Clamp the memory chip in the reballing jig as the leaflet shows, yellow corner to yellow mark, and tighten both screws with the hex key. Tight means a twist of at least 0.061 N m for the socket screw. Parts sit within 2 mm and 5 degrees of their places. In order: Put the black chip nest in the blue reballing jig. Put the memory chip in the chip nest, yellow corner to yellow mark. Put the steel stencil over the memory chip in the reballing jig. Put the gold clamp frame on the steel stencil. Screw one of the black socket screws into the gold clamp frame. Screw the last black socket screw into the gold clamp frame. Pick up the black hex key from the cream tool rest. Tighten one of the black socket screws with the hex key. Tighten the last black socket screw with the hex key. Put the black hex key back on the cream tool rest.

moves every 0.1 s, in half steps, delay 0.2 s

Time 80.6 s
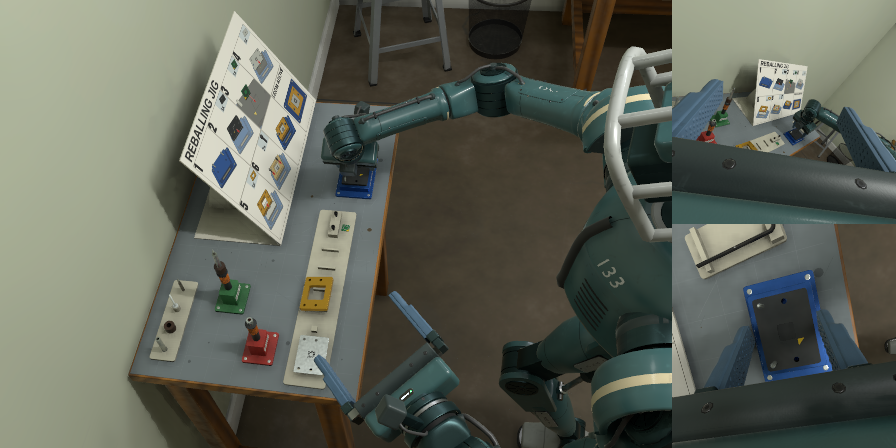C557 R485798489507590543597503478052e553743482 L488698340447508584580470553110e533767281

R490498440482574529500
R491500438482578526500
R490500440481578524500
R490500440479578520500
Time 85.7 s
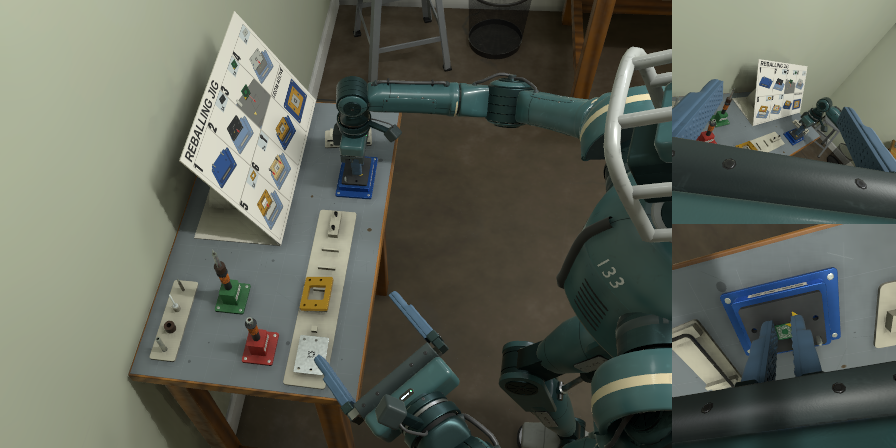C557 R486803488500600500484500401015e561752482 L488698340447508584579470553110e533767281

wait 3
R500500500
R500498500
hold
hold
R500500500
R500504500
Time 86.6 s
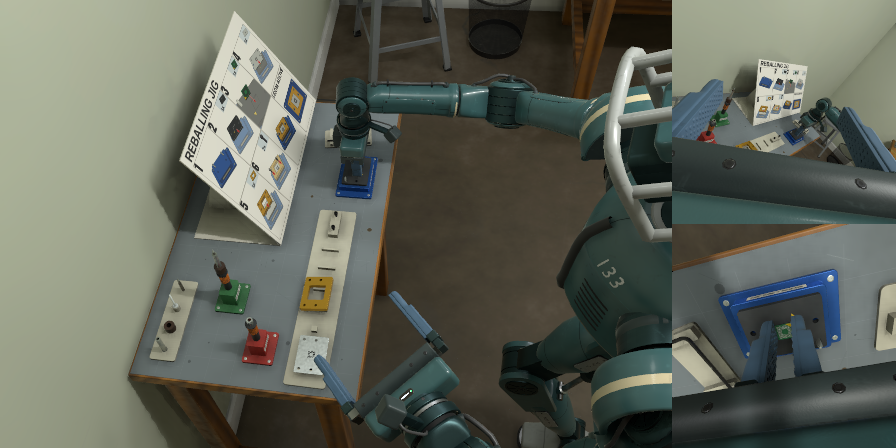C557 R486803488500600499484500401015e560752482 L488698340447508584579470553110e533767281

hold
hold
R500500500
R502498501
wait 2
R500502500
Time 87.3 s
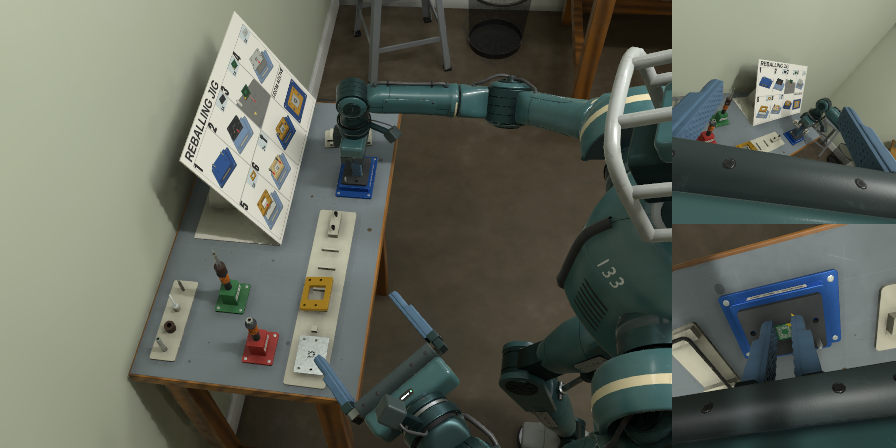C557 R486804488500600500484500401015e561752482 L488698340447508584579470553110e533767281

R500504500
hold
hold
R500502500500500500514
R500502500500500500506
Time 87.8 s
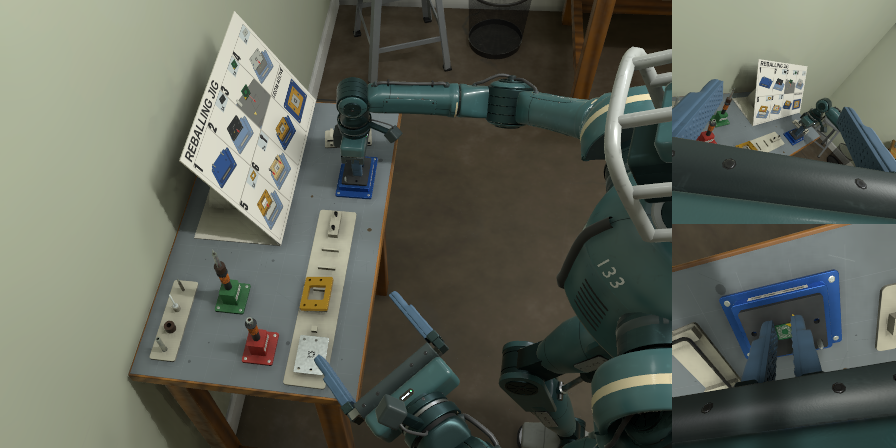C557 R486804489500600500484500401015e561752482 L488698340447508584580470553110e533767281

hold
R500502500
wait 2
R500484500
R500466493500502500540
